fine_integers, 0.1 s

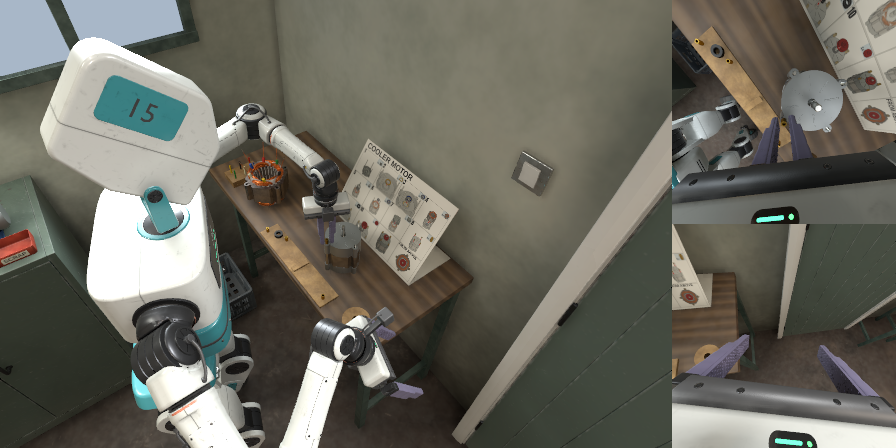R 490 -297 1021, 61 3 -79, 4 -100 0, 128. L 445 169 932, 0 0 -100, 99 -10 0, 18. Camera 243 -632 1891, 19 65 -73, 96 -28 0
48982,-29693,102137,-29627,-668,-10049,12800,44522,16874,93195,23285,21057,-41,1802

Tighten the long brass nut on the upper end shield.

48972,-29695,102132,-29626,-670,-10046,12800,44533,16886,93215,23344,20991,-45,2
